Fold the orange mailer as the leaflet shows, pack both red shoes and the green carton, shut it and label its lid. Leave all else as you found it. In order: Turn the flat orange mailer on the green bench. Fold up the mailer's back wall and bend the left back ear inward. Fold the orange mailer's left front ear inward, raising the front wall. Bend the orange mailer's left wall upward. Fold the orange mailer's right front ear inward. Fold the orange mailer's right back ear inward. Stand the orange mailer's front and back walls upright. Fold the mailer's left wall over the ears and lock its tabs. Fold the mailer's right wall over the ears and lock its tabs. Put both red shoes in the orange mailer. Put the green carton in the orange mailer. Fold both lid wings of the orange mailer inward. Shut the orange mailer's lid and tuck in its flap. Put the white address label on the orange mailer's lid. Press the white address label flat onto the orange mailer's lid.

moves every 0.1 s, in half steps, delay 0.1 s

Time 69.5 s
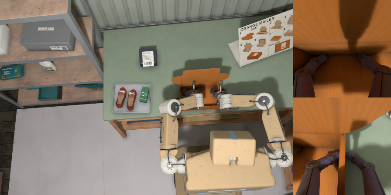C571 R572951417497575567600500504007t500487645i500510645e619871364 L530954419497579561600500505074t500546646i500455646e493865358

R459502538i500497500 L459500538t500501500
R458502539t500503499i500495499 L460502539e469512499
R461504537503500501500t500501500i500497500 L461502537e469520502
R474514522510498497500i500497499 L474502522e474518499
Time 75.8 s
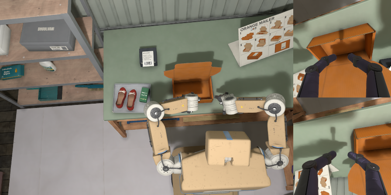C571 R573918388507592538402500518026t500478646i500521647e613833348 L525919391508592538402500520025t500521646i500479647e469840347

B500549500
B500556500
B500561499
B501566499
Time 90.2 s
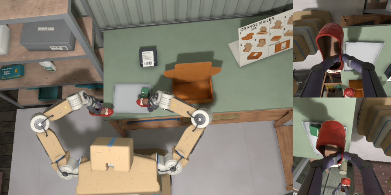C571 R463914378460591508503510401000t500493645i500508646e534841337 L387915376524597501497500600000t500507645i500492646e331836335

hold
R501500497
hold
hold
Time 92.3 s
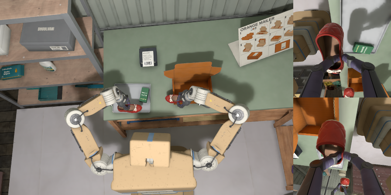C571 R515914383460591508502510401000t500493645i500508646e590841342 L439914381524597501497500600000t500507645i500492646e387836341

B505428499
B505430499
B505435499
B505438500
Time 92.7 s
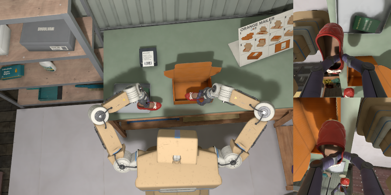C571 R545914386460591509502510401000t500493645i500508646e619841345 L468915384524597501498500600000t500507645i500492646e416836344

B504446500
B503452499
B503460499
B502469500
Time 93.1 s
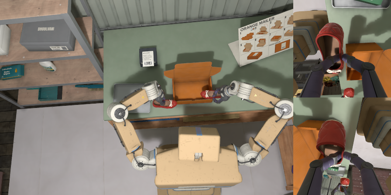C571 R567915388460591509502510401000t500493645i500508646e639841346 L490914386524597501498500600000t500507645i500492646e436836346

B501479500
B501488500
R498500497
hold
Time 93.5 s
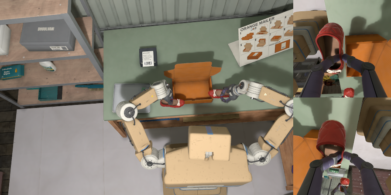C571 R575915389460591509502510401000t500493645i500508646e645841347 L498914387524597501498500600000t500507645i500492646e442836347

hold
hold
hold
R466508525500498500500
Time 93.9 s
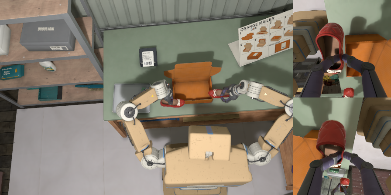C571 R574915389460591509502510401000t500493645i500508646e645841347 L498914387524597501498500600000t500507645i500492646e442836347

R431516552502496499500
R412522568502494499500
R412522568503494501500
R412522568503494501500
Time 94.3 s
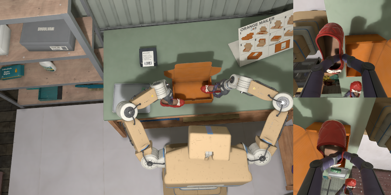C571 R561918399461592507505510401000t500493645i500508646e633842355 L498915387524597501498500600000t500507645i500492646e442836347

R414522567503494501500
R420526561503496501500
R428534556504496500500
R452552537
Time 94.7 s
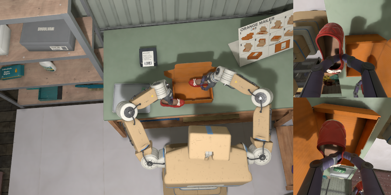C571 R543924414461592506510511401000t500493645i500508646e606850364 L498915387524597501498500600000t500507645i500492646e441836347

R476570519
R496584505
R500586500
R502580499501500502500
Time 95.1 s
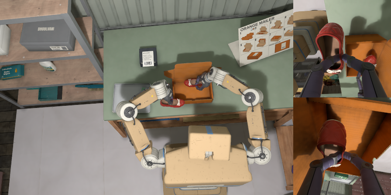C571 R539939416461592507510512401000t500493645i500508646e602860368 L498914387524597501498500600000t500507645i500492646e441836347

R504572502
R511554507
R513538511t500511494i500484492
R508520507t500504498i500494498
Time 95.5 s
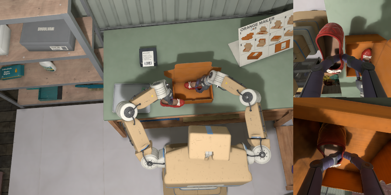C571 R541951418460591507510512401000t500493645i500508646e601868369 L498914387524597501498500600000t500507645i500492646e441836347

R503508501t500499500i500501500
Rt500497500i500503500
Rt500496500i500505500
Rt500493500i500508501
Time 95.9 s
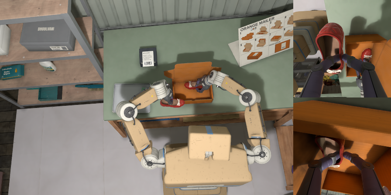C571 R541952419460591507510512401004t500489646i500510646e601868369 L498915387524597501498500600000t500507645i500492646e441836347

Rt500493500i500506501
Rt500496500
Ri500501500
Lt500488494i500523488
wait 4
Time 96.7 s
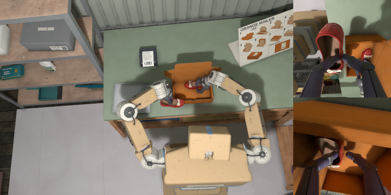C571 R541952418460591507510512401017t500483646i500516647e601868369 L498914387524597501498500600000t500507645i500492646e441836347

L502500499
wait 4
R502498499
R501480497
R500456496 L501500497
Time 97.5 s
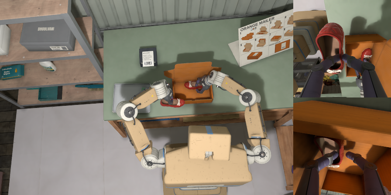C571 R541950418460591507510512401017t500483646i500516647e602868369 L498915387524597501498500600000t500507645i500492646e442836347

R500430484
R503414470e523430484 L507502500
R507408461 L538508517500498500500
R513406455497504499500t500496500i500505500 L573516538500494500500
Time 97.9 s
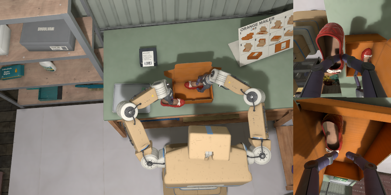C571 R542934414460591508510513401017t500483646i500516647e607855366 L501915389524597501497500600000t500507645i500492646e444836349

R533424449496514500500 L594522549500492500500
R557442443491526501500 L596522550500492500500
R578456439488536500500 L599522551500494500500
R585464436486540499500 L596522550502494499500
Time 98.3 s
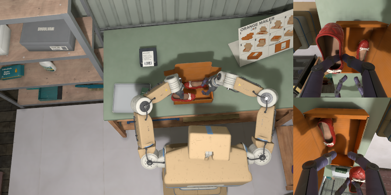C571 R552920403461592510493508401026t500479646i500521647e622845360 L520919400524597501492501600000t500507645i500492646e466841357

R588470437486542499500 L590526547503492501500
R581474441487538498500e579480454 L580532541503492501500
R553484460490524499500 L554548529
L528568516
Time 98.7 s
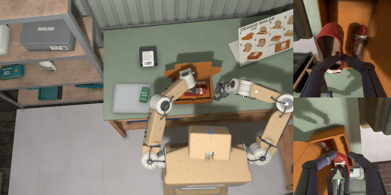C571 R566915393464592513470502405026t500479646i500521647e636842354 L535925408523597502488501599000t500507645i500492646e483848358

R501502497497502499500 L506580506
L500584500
L499582498
L502574499
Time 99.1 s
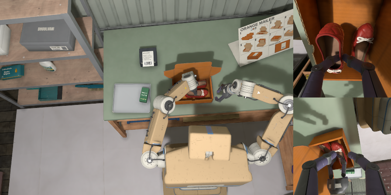C571 R568915392464593512468500405026t500479646i500521647e638841352 L537943409524597502488500599000t500507645i500492646e487861362

L507558500
L510540501t500491496i500518491
L507522500t500497499i500506498
L502508499t500501500i500499500
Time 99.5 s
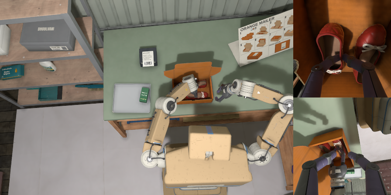C571 R568915392464593512468500405026t500479646i500521647e638841352 L539952410524597503488500599000t500507645i500492646e490867362

Lt500503500i500497500
Lt500505500i500495500
Lt500509501i500493500
hold
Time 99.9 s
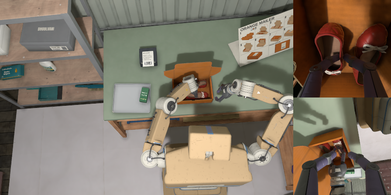C571 R568915392464593512468500405026t500479646i500521647e638841352 L539952410524597503488500599010t500513645i500487646e490868362

Lt500504501i500497500
Lt500501500
L499502498
L499498498
L498480497
L498454497
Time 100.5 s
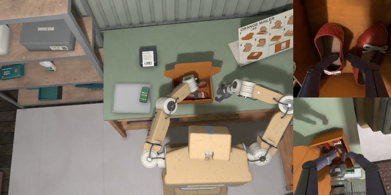C571 R568915392464593512468500405026t500479646i500521647e638841352 L539952410524597503488500599017t500517646i500484647e490867362

L498426497
L499406498t500506500i500494500
L490400499t500518500i500482500
L477410497500502500500t500529500i500471500
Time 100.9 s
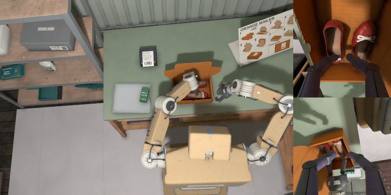C571 R568915392464593512468500405026t500479646i500521647e638841352 L539936410524597503488500599023t500520646i500481647e489857360

L444434496499504498500t500535500i500464500
L415464494499508498500t500534500i500463500
L392484494500510500500t500522500
L385492493498512501500e406468494
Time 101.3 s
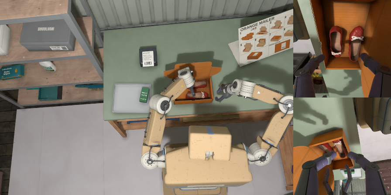C571 R568915392464593512468500405026t500479646i500521647e638841352 L526924409524597503492500600106t500562647i500440648e475847359

L382494492498510501500t500504499i500496499
L385496493498510501500
L383496494500510500500
L383494494500510500500e430496487
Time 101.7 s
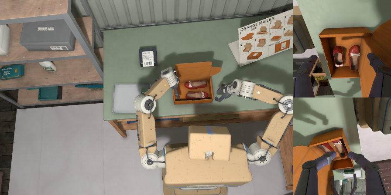C571 R568915392464593512468500405026t500479646i500521647e638841352 L506922408524597501498500600120t500568646i500432647e461843357

L386494495498510501500e438506490
L389494496499510503500e447512492
L386494495501512502500e451514492
L385494493500512500500
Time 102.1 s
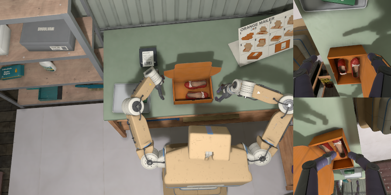C571 R568915392464593512468500405026t500479646i500521647e638841352 L479921408524597499506500600120t500569646i500432647e443844354

L385496493498510501500
R501500497 L388494494499510503500
L388494494499510503500e493506500
L395494494501510502500e502512508
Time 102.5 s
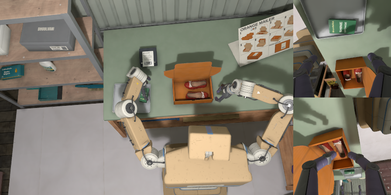C571 R568915392464593512468500405026t500479646i500521647e638841352 L455919406524597497514500599120t500569646i500432647e438845351

L433498497
L475498496
hold
hold
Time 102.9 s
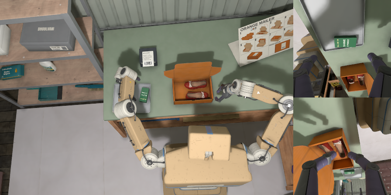C571 R568915392464593512468500405026t500479646i500521647e638841352 L443918406524597496517500598120t500569646i500432647e438846352

L515544503499502503500t500499500i500501500
L531584505
L539602507
L535594508501500502500
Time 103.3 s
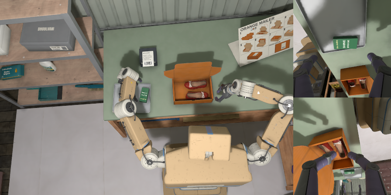C571 R568915392464593512468500405026t500479646i500521647e638841352 L447929407523597495518501598118t500568646i500433647e436853354

L525586504e494554517
L514570501e491548512
L506560499
L502554499
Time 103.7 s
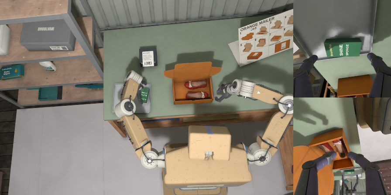C571 R568915392464593512468500405026t500479646i500521647e638841352 L452945408522597495518501598118t500568646i500433647e435863357

L501532497
L499514498
hold
Lt500495500i500505500
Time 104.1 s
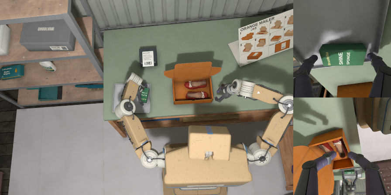C571 R568915392464593512468500405026t500479646i500521647e638841352 L452951408522597495518501598118t500568646i500433647e435865358

hold
L501502497t500496500i500504500
Lt500497500i500504500
Li500504500
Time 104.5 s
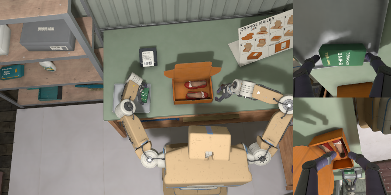C571 R568915392464593512468500405026t500479646i500521647e638841352 L452951408522597495518500598107t500562646i500439647e435865358

Lt500498500i500504500
Lt500497500i500504500
Lt500497500i500504500
Lt500497500i500504500
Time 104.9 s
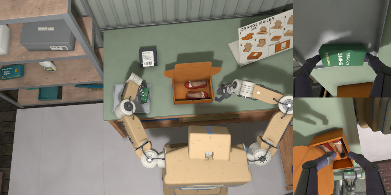C571 R568915392464593512468500405026t500479646i500521647e638841352 L452951408522597495518500598098t500558646i500444647e435865358

Lt500497500i500505500
Lt500500501i500502500
Lt500496501i500507501
Lt500492501i500512501
Lt500490501i500514501
Lt500489500i500515500
hold
L501502497
L501504497i500515500
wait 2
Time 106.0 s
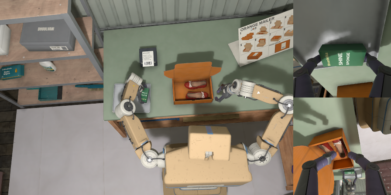C571 R568915392464593512468500405026t500479646i500521647e638841352 L452951408522597495518500598093t500556646i500447647e434865358

L501504497
hold
L501500497
L501472497
L503438498
L515422498
L532426495500496500500
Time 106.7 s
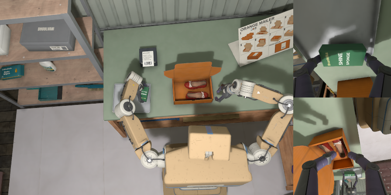C571 R568915392464593512468500405026t500479646i500521647e638841352 L453941408522597496518500598093t500557646i500447647e435859357

L558438492500492500500
L578448491500488500500
L590454491500488500500
L594456491500488500500
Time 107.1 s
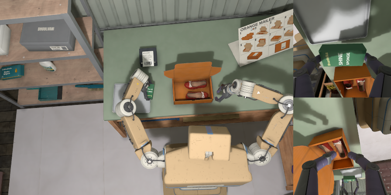C571 R568915392464593512468500405026t500479646i500521647e638841352 L465931407522598497512500599093t500557646i500447647e437854356

L596456490500486500500e540472505
L596458490499486498500e549468504
L594458491499486498500e552466502
L588460492499488498500
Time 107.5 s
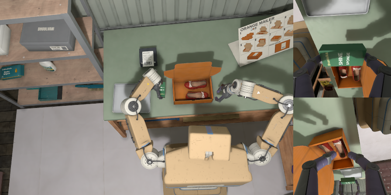C571 R568915392464593512468500405026t500479646i500521647e638841352 L484922406522598499503500600093t500557646i500447647e445848356

L556474493500492500500
L523492496
hold
hold
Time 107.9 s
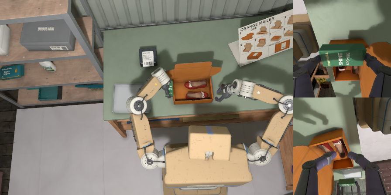C571 R568915392464593512468500405026t500479646i500521647e638841352 L494917405522598500498500600093t500557646i500447647e452845357

hold
hold
L536514509502498499500
L570528521502496499500
L580538525500496500500
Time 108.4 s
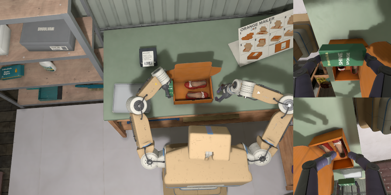C571 R568915392464593512468500405026t500479646i500521647e638841352 L499919407522597501497500600093t500557646i500447647e458847359

L569546522
L539558512
L516570504502498499500
L502578499
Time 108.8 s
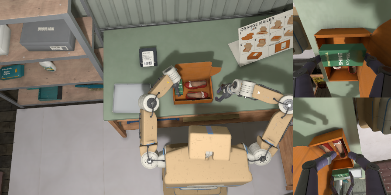C571 R568915392464593512468500405026t500479646i500521647e638841352 L510929411522598501495500600093t500557646i500447647e467855363

R501500502i500499500 L501578497
R510498522503498510500t500504499i500494498 L501576497
R520494542506498518500t500499500i500499500 L499568498
R528492556507498524500t500503499i500494498 L502558499
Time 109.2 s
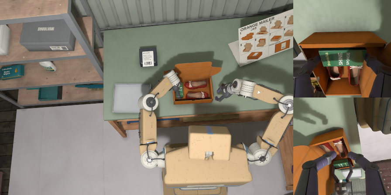C571 R569914395460591513469500405022t500480645i500518646e641844352 L511945411522597501495500600093t500557646i500447647e466864365

R525490555508498525500t500499501i500501501 L503538498t500493501i500511501
R527492554508496525500t500503500i500496499 L503522498t500498500i500504500
R526492557509496523500t500500501i500502501 Lt500501500i500499500
R525492555509498523500 L499504498t500503500i500497500
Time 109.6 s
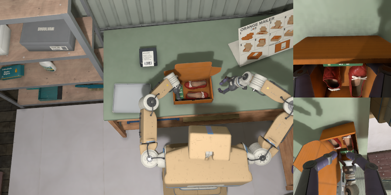C571 R574912407445582516471499404019t500481646i500516646e648850351 L511952411522597501495500600095t500557646i500446647e466867366

R525492555508498525500 L499500498t500504500i500496500
R525492555508498525500 L499482498
R525492555509498523500 L500458496t500501500i500497500
R526490557510498524500 L500432493
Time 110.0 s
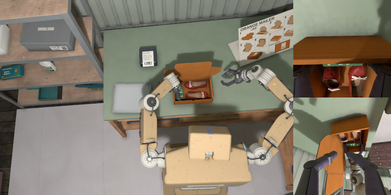C571 R578910417433572518473499404021t500481646i500518646e650855352 L511950411522597501494500600102t500561646i500443647e466867366

R525492555508498525500 L498416489t500499500
R525492555507498524500 L495406487499500498500
R521492552507498524500 L486402485499500494500t500492500i500506500
R512496532 L461418485502496483500t500487500i500512500
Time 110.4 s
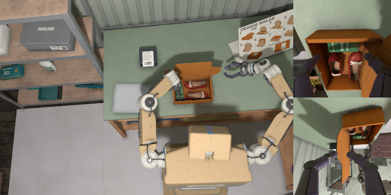C571 R584907431420557520475499403021t500481646i500518646e647864357 L511931409523597502494500600103t500560646i500441647e463854362

R503500510503500505500 L434438490503490470500i500512500
L408450493503486457500t500493500i500512500
L400458498504486451500t500496500i500512500
L402462511506490448500t500496500i500512500
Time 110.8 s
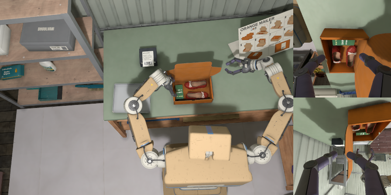C571 R585907434418553520476500403021t500481646i500518646e646865357 L500919408540591506488499599078t500548646i500453647e442853357

L411464526506494448500t500494500i500512500
L427466550507492449500t500492500i500512500
L448472565509490456500t500489500i500512500
L470478583507484461500t500488500i500512500
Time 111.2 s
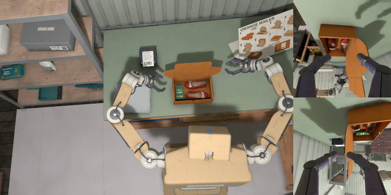C571 R585907434418553521476500403021t500481646i500518646e647865357 L483911414569571513482500598057t500541646i500467647e422862349

L488486586508480470500t500488500i500505500
L499494558504486484500t500488500i500506500
L501500522503492494500t500495500i500502499
Lt500498499i500509498
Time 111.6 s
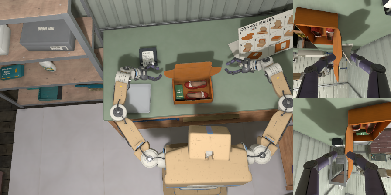C571 R585907434418553521476500403021t500481646i500518646e647865357 L479907430581553524471500596030t500525646i500478647e426867353

Lt500496500i500502500
L501500497500500500500t500497500i500502500
Lt500494499i500506498
Lt500501500i500500501
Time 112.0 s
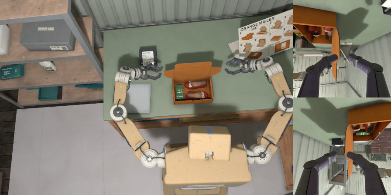C571 R585907434418553521476500403021t500481646i500518646e647865357 L479907430581553525471500596023t500521646i500482646e426868353

Lt500498499i500504499
Re491512508 Lt500500501i500496501
Re485518514
hold
